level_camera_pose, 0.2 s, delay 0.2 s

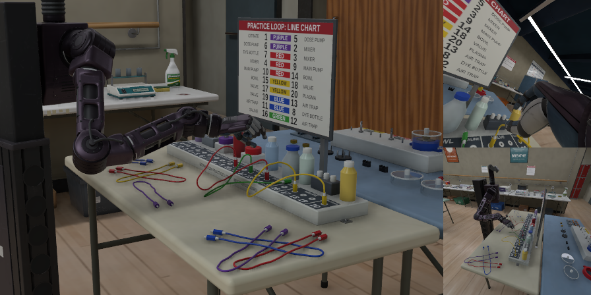R 98 342 1579, 67 71 22, 74 -65 -17, 14, tips 13 21 105, 13 57 105, 6 37 62, -8 34 55, -18 33 50. Base. Camera 526, 0 22 97, 100 0 0
R524585645567571522574435483014t500500500i500500500m500500500r500500500l500500500 B500500500

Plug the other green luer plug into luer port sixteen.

R528588650574565516560425528013t501500500m500500499r500501499
